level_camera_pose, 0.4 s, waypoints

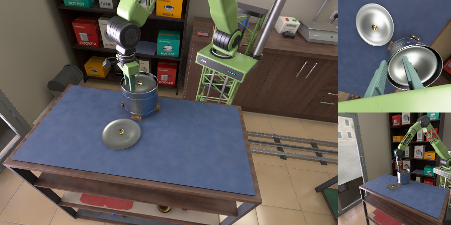R -142 507 628, 0 100 0, -57 0 82, 37. Base. Camera 1610, 4 72 69, 100 -6 0
R465627407500600500443500582037 B500500500

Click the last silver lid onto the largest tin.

R458639389500600500444500583037
